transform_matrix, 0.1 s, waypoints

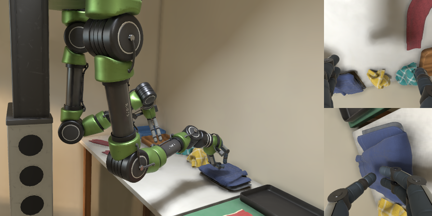R 650 -25 903, 61 7 -79, -80 6 -60, 6, tips 0 -12 146, 12 11 147, -12 11 147. L 433 232 981, 33 4 -94, 21 97 11, 126, tips 0 75 146, 12 -74 146, -12 -74 147. Base. Camera -145 -981 1376, 44 88 -20, 90 -44 6
right matrix: -0.003 -0.795 0.606 0.650 -0.996 0.056 0.068 -0.025 -0.089 -0.604 -0.792 0.903; gripper: 0.006; thumb: 0.000 -0.012 0.146; index: 0.012 0.011 0.147; middle: -0.012 0.011 0.147
left matrix: -0.920 0.206 0.332 0.433 0.232 0.972 0.039 0.232 -0.315 0.113 -0.942 0.981; gripper: 0.126; thumb: 0.000 0.075 0.146; index: 0.012 -0.074 0.146; middle: -0.012 -0.074 0.147
base: 0.000 0.000 0.000

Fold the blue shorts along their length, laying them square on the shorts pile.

right matrix: 0.030 -0.790 0.613 0.655 -0.997 0.018 0.073 -0.001 -0.069 -0.613 -0.787 0.875; gripper: 0.005
left matrix: -0.917 0.206 0.342 0.430 0.233 0.972 0.040 0.251 -0.324 0.116 -0.939 0.983; thumb: 0.000 0.075 0.145; middle: -0.012 -0.074 0.146
